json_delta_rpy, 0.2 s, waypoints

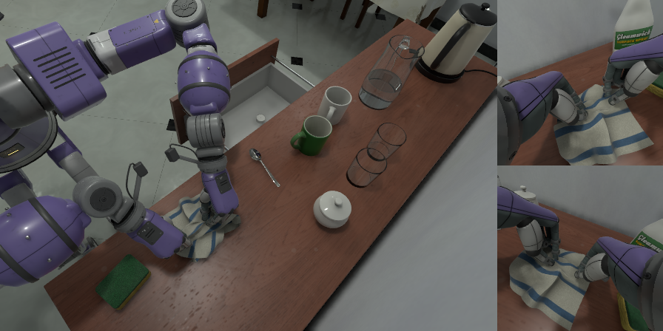R 510 179 872, -1 33 -94, 100 5 0, 0, tips 16 48 124, 15 62 125, 7 45 63, -10 43 55. L 522 249 872, -2 -34 -94, -100 5 0, 0, tips 17 -35 124, 17 -50 125, 6 -45 63, -10 -43 55. Camera 728 101 1545, -32 41 -85, 70 71 8

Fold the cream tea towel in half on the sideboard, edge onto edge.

{"right": {"position": {"x": 0.1, "y": 0.3, "z": 0.0}, "rotation": {"roll": 0.1, "pitch": 0.1, "yaw": 0.0}, "grip": 0.26, "thumb": {"thumb_x": -1.0, "thumb_y": -31.4, "thumb_z": 1.2}, "index": {"index_x": 0.1, "index_y": 14.8, "index_z": 0.9}, "middle": {"middle_x": 0.0, "middle_y": -1.4, "middle_z": 6.8}, "ring": {"ring_x": 0.0, "ring_y": -1.5, "ring_z": 7.4}}, "left": {"position": {"x": 0.6, "y": -0.8, "z": 0.4}, "grip": 0.26, "thumb": {"thumb_x": -2.2, "thumb_y": 18.6, "thumb_z": 0.9}, "index": {"index_x": -2.2, "index_y": -26.0, "index_z": 0.1}, "middle": {"middle_x": 0.0, "middle_y": 2.3, "middle_z": 8.9}, "ring": {"ring_x": 0.0, "ring_y": 2.0, "ring_z": 8.1}}}
